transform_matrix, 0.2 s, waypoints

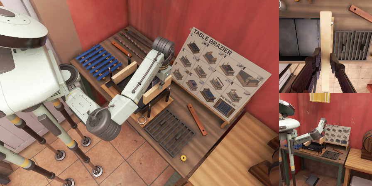R 614 -180 240, 0 -1 -100, 27 -96 1, 20. Base. Camera 281 -622 1022, 25 48 -84, 89 -46 0
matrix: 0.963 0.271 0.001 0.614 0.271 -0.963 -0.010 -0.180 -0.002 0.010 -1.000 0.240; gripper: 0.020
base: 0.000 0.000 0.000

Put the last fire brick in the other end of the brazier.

matrix: 0.961 0.276 0.003 0.612 0.276 -0.961 -0.002 -0.157 0.002 0.002 -1.000 0.185; gripper: 0.011
